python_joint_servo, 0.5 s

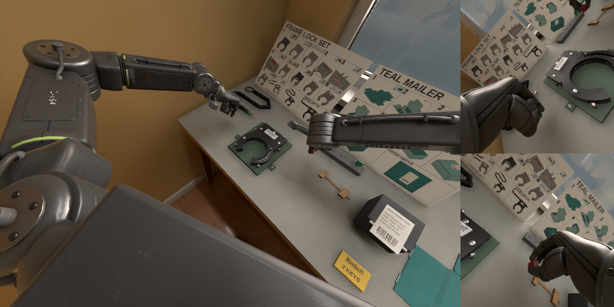R joints 105 23 -126 109 58 -74 123, 520 -98 897, 0 0 -100, 90 -44 0, 7, tips 12 29 104, 20 47 105, 5 51 105, -8 36 47, -18 35 42. L joints 95 55 -115 96 91 -32 0, 563 222 891, 0 0 -100, -76 65 0, 0, tips 17 -37 67, 15 -40 104, 5 -37 63, -8 -34 56, -19 -32 50. Torso joints 712. Base. Camera 118 29 1368, 49 22 -84, 40 -91 0
right.servo_j([1.831, 0.393, -2.198, 1.906, 1.005, -1.287, 2.144])
right.gripper.move(0.007)
right.move_thumb(0.012, 0.029, 0.104)
right.move_index(0.020, 0.047, 0.105)
right.move_middle(0.005, 0.051, 0.105)
right.move_ring(-0.008, 0.036, 0.047)
right.move_little(-0.018, 0.035, 0.042)
left.servo_j([1.651, 0.958, -2.005, 1.670, 1.584, -0.556, -0.006])
left.gripper.move(0.000)
left.move_thumb(0.017, -0.037, 0.067)
left.move_index(0.015, -0.040, 0.104)
left.move_middle(0.005, -0.037, 0.063)
left.move_ring(-0.008, -0.034, 0.056)
left.move_little(-0.019, -0.032, 0.050)
torso.move(0.712)
base.move(0.000, 0.000, 0.000)

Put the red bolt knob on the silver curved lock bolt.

right.servo_j([1.735, 0.030, -2.185, 1.618, 1.112, -1.288, 2.218])
right.gripper.move(0.000)
right.move_thumb(0.014, 0.044, 0.098)
right.move_index(0.018, 0.039, 0.101)
right.move_middle(0.005, 0.043, 0.101)
right.move_ring(-0.008, 0.035, 0.048)
left.servo_j([1.650, 0.957, -2.006, 1.671, 1.582, -0.555, -0.004])
left.move_thumb(0.018, -0.037, 0.068)
left.move_index(0.015, -0.041, 0.104)
left.move_ring(-0.009, -0.034, 0.056)
left.move_little(-0.019, -0.033, 0.051)
